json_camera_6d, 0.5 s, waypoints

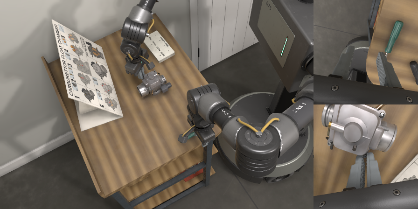R -67 -127 1371, 13 49 86, -47 80 -38, 6. L 164 126 1179, 12 49 86, -46 -74 49, 40. Base. Camera 1989, -12 -49 -86
{"right": {"position": [-0.067, -0.127, 1.371], "rotation": [0.875, 0.349, -0.337, -0.466, 0.797, -0.384], "gripper": 0.006}, "left": {"position": [0.164, 0.126, 1.179], "rotation": [-0.879, 0.456, -0.139, -0.462, -0.742, 0.486], "gripper": 0.040}, "base": [0.000, 0.000, 0.000]}

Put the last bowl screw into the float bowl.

{"right": {"position": [-0.068, -0.127, 1.370], "rotation": [0.875, 0.349, -0.337, -0.466, 0.797, -0.384], "gripper": 0.018}, "left": {"position": [0.164, 0.126, 1.179], "rotation": [-0.879, 0.456, -0.138, -0.462, -0.742, 0.486], "gripper": 0.040}, "base": [0.000, 0.000, 0.000]}
